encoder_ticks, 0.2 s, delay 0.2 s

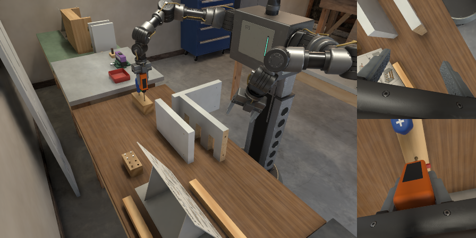R joints 102 40 -125 77 -65 15 -143, 587 -420 208, 0 0 -100, -100 1 0, 42. L joints 117 56 -112 115 -64 24 17, 471 292 343, 1 -37 -93, -68 68 -27, 88. Torso joints 803. Base. Camera 1116 887 937, -41 -69 -59, -86 52 -1
3212,2508,624,2923,1305,2217,424,42,3374,2685,774,3360,1320,2319,2238,88,803,0,0,2048

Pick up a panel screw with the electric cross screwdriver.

3285,2512,645,2942,1228,2248,479,32,3374,2686,774,3361,1320,2318,2238,88,803,0,0,2048
